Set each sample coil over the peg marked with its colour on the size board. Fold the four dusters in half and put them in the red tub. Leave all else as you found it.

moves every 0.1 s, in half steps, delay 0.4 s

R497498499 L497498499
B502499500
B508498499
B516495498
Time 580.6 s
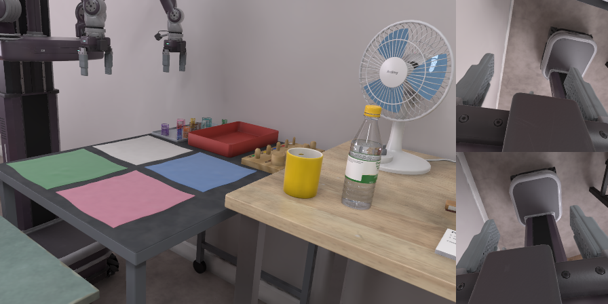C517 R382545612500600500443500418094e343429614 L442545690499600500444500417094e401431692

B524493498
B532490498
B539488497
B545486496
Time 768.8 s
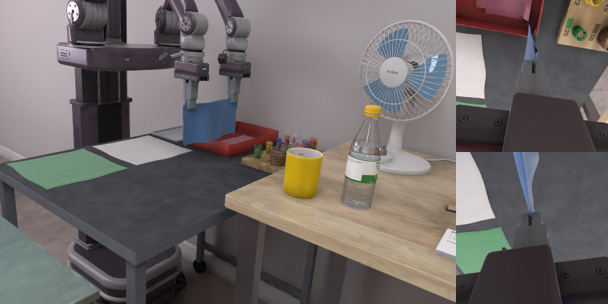C517 R477554537500600500578500437002e435446561 L509554575500600500578500437002e476452618

R542498566 L543498568502498499500
R542498566 L541498567
R542498566 L540498565
R542500566 L541498567
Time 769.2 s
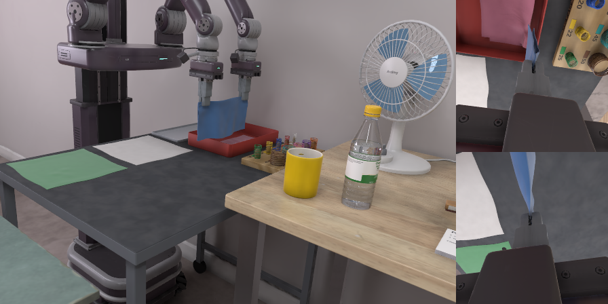C517 R487554551499600500578501438002e440447570 L518554590499600500578500437002e482449625

R539498563 L540498565
R537498560501498497500 L537498560
R533498553 L532498554501498497500
R530498546 L528498546
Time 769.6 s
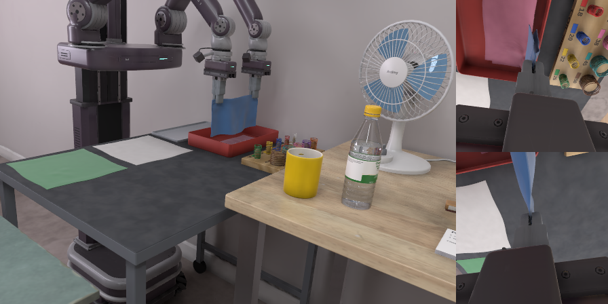C517 R497554566499600500578501438002e445450578 L527554605499600500578501437002e487447633

R524498539 L523498540
R519500533 L519498533
R514498527 L516498528
R510498520 L510496520
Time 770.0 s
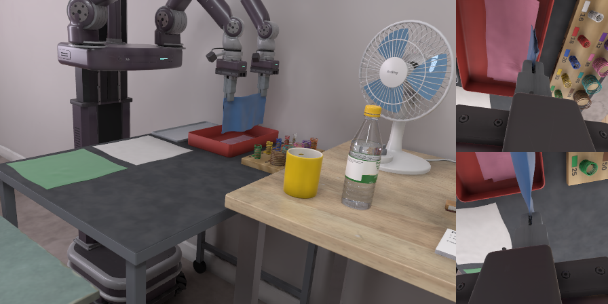C517 R505554579500600500579500438002e449454585 L536554618500600500579500438002e491447640

R507498514 L506496512
R502498508 L502496508
hold
L497498499
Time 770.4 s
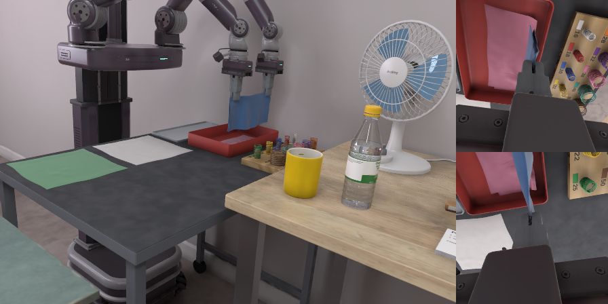C517 R510554586500600500579500438002e452457590 L540554625500600500579500438002e494448644

hold
hold
hold
R495498498 L495498498
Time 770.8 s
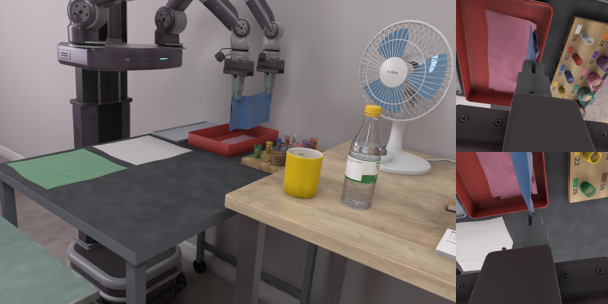C517 R511554587500600500579500438002e452458591 L541554626500600500579500438002e495448646

R494498496 L494498496
hold
hold
hold
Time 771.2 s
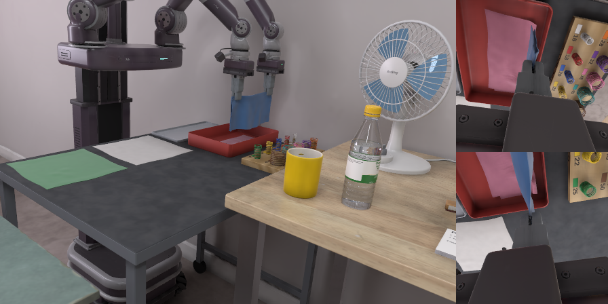C517 R511554587500600500579500438002e452458591 L541554626500600500579500438002e495448645

hold
hold
hold
R497508499 L497506499
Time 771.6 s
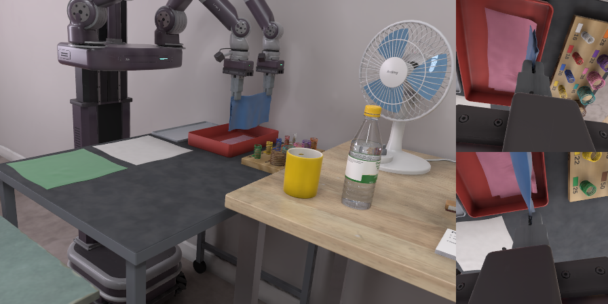C517 R510554587500600500579500438002e452458590 L541554625500600500579500438002e495448645

R497518499 L497516499
R499528498 L499528498
R499534498 L499534498
R496538502 L496538502
R493538504e503514501 L491540505e508532498
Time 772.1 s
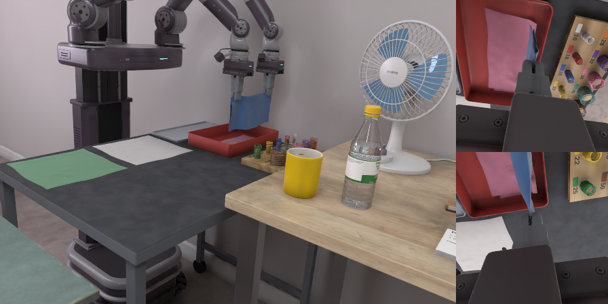C517 R510555587500600500579500438002e453458590 L541555625500600500579500438002e495448645

R485538510e506514504 L485536510
R479534515e505512509 L479532515
R473530518e500506509 L473530518
R470526520e501504511 L470528520
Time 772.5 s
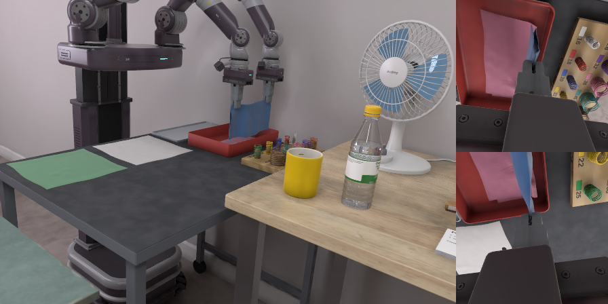C517 R510563587499600500579501438002e454463590 L541562625500600500579500438002e498453644

R471526522 L471524522
R471526522 L471524522
R470526520 L471526522
R472526521 L471528522
